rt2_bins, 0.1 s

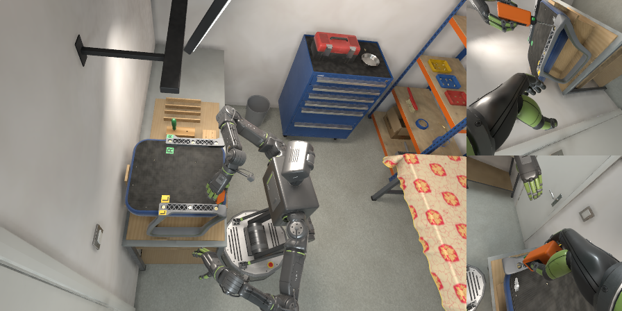R 378 12 1227, -2 -2 -100, 77 64 -3, 33, tips 27 25 124, 17 74 126, 2 71 125, -13 66 122, -27 68 109. L 488 305 1166, 58 0 -81, 2 100 1, 73, tips 15 -3 125, 21 -91 126, 4 -91 125, -13 -91 122, -27 -92 108. Base. Camera 567 560 2486, -19 -50 -84, -98 15 13

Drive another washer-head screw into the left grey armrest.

0 133 128 133 128 129 120 206 128 128 128 128 128 128 128 128 128 128 128 128 128 128 128 128 128 128 128 128 128 61 128 128 128 128 128 128 128 128 128 128 128 128 128 128 128 128 128 128
